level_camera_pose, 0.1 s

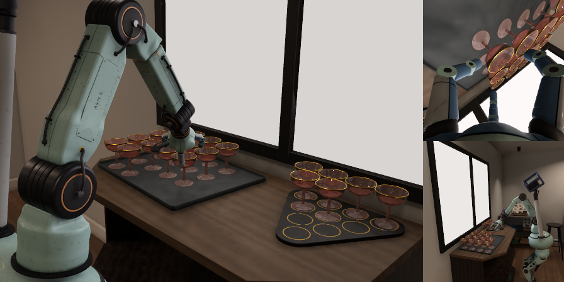R -89 439 1364, 1 71 71, 0 -71 71, 94, tips 0 -32 147, 58 33 147, -58 33 146. Base. Camera 581, 0 28 96, 100 -2 0
R478610591501571571500429571094t500500500i500500500m500500500 B500500500

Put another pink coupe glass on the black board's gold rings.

R478611592501571571500429571095
